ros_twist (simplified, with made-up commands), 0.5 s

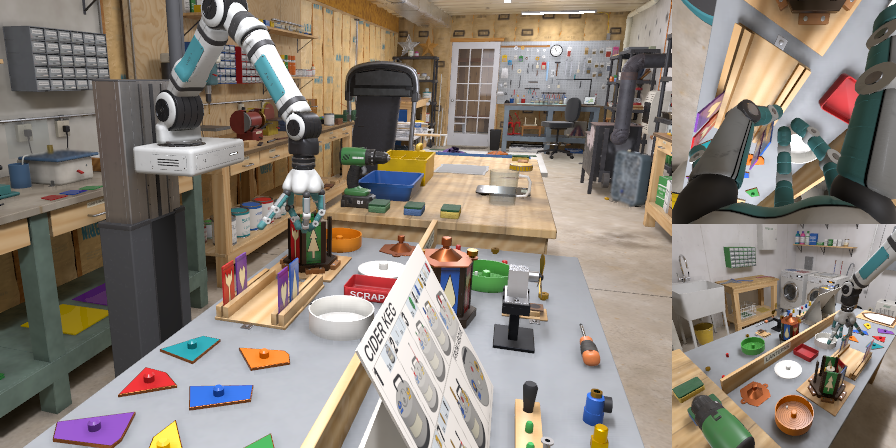R 538 -194 185, -1 -1 -100, 92 -39 -1, 17, tips 0 -16 147, 112 -37 129, 10 13 147, -10 14 147, -111 -36 131. Base. Camera 1043 -1468 554, -30 92 -26, 95 31 1

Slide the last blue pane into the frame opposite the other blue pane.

twist: {linear: {x: 0.034, y: -0.188, z: 0.002}, angular: {x: 0.03, y: 0.00, z: 0.66}}
gripper: {position: 0.017}
thumb: {thumb_x: 0.000, thumb_y: 0.000, thumb_z: 0.000}
index: {index_x: 0.000, index_y: 0.000, index_z: 0.000}
middle: {middle_x: 0.000, middle_y: 0.000, middle_z: 0.000}
ring: {ring_x: 0.000, ring_y: 0.000, ring_z: 0.000}
little: {little_x: 0.000, little_y: 0.000, little_z: 0.000}
cmd_vel: {linear: {x: 0.000, y: 0.000}, angular: {z: 0.000}}
